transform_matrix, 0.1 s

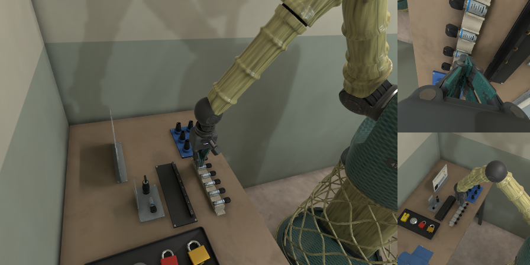R 639 -446 54, -4 -14 -99, 96 -28 0, 0. Base. Camera 1059 39 676, -51 -60 -61, -80 59 9
matrix: 0.281 0.959 -0.037 0.639 0.949 -0.284 -0.136 -0.446 -0.141 0.004 -0.990 0.054; gripper: 0.000
base: 0.000 0.000 0.000

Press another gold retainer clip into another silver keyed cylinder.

matrix: 0.281 0.959 -0.036 0.639 0.949 -0.284 -0.136 -0.446 -0.141 0.004 -0.990 0.055
